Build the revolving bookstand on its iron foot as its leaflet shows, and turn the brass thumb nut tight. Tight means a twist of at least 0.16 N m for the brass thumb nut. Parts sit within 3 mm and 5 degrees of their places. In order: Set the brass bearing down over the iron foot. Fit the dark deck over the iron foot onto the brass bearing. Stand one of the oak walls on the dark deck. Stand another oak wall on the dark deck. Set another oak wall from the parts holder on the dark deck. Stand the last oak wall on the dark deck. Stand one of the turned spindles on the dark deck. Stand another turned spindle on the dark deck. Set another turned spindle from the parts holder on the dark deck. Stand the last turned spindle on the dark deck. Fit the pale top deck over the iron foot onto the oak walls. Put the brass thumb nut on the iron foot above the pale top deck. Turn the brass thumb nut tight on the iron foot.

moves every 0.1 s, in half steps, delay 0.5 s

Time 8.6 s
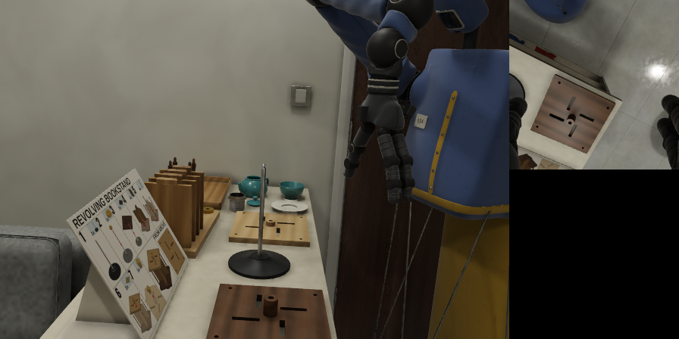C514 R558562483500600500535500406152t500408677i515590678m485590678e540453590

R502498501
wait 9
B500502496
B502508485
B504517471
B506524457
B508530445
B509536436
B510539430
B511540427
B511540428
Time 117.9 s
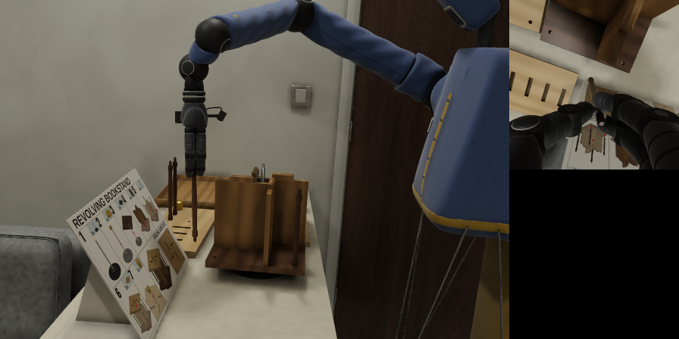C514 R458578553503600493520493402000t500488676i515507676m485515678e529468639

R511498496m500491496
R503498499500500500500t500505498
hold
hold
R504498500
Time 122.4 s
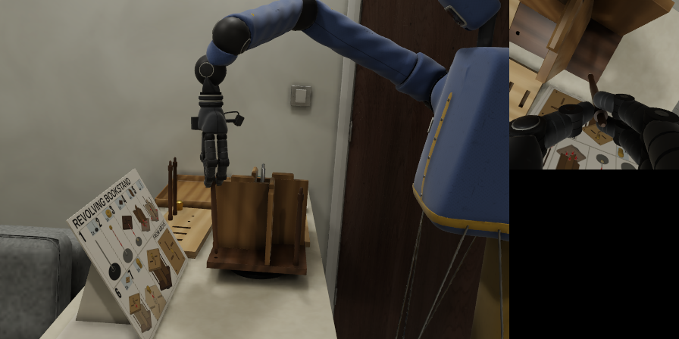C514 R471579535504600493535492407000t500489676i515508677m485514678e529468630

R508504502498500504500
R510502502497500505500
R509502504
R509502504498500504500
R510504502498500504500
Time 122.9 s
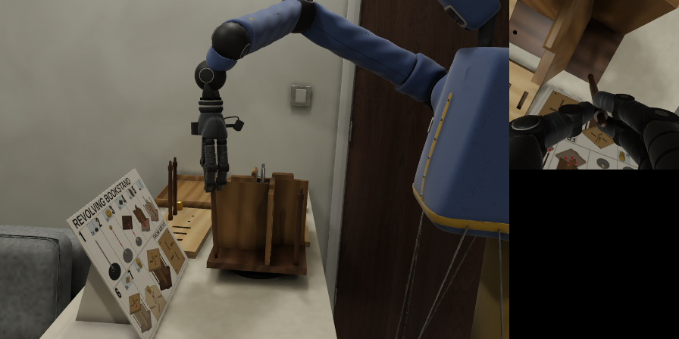C514 R471582535504600493535492407000t500489676i515508677m485514678e528470630

R510504502497500505500
R510502502
R508500502
R505500498499500502500
hold
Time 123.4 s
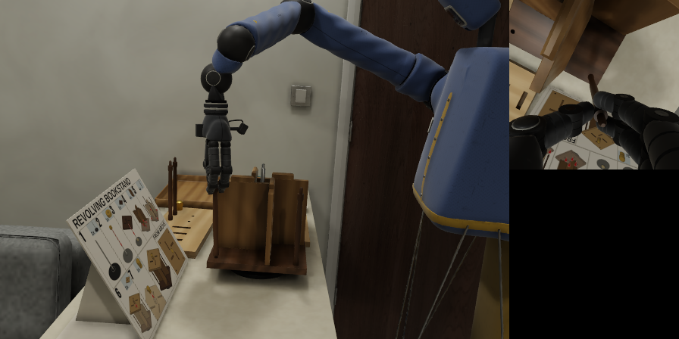C514 R473583536501600491535491407000t500489676i515508677m485514678e528470635

R501498498500500500500
hold
Rt500502499i500500499m500497499
Rt500495500i500507501m500502499
Rt500489501i500512501m500507500
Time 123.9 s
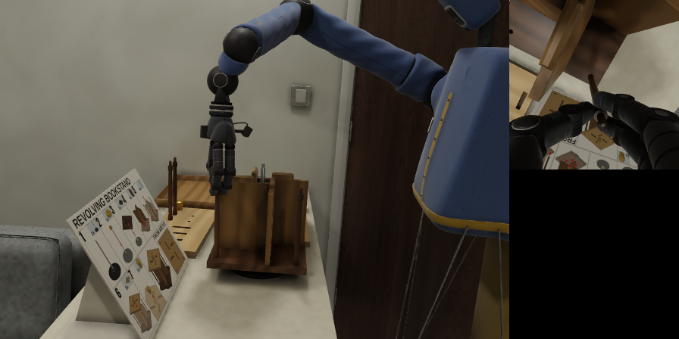C514 R474584536498599490536491407000t500489676i515508677m485514678e528470639

Rt500488501i500513502m500508500
Ri500512501m500507500
Rt500497500i500506501m500503500
Ri500501500
R503496499m500499500
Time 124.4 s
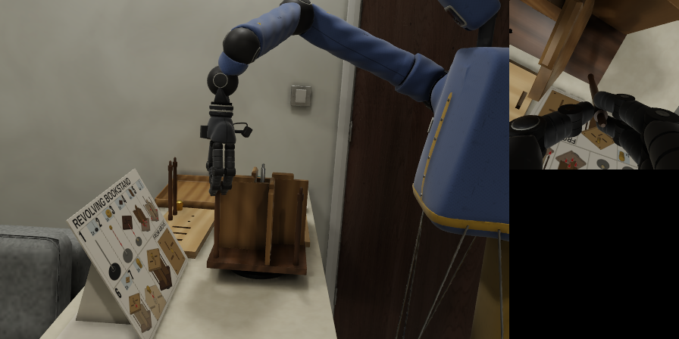C514 R474584536498599490536491407001t500488676i515509677m485514678e528470639

R503482499
R503462499i500499500e510478498
R495444511500504500500e515470507
R486436531500510500500e514470517
R475456554501518498500
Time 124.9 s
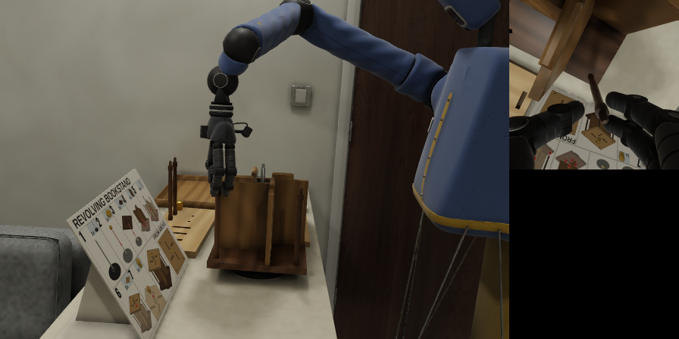C514 R474584536498599490536491407023t500477677i515523678m485522678e528470639

R464484574503526499500
R457506584503528499500
R457510584501528498500
R460508581501528498500e498514543
R462508582503528499500
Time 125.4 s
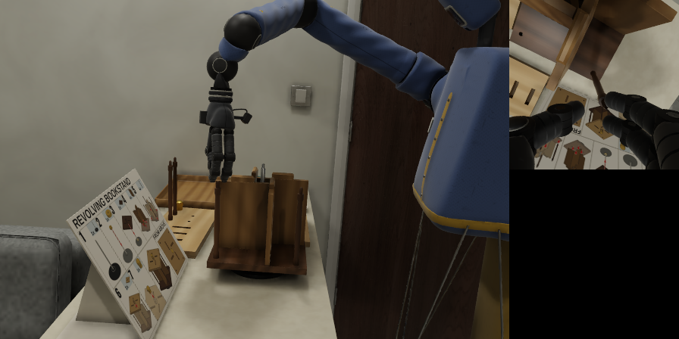C514 R473574540497599490533491406022t500477677i515521678m485521678e531464641

R462508582503528499500
R460510581503528499500
R458510582503526499500
R459508580503526499500e498516528
R459508580503528499500e499516526
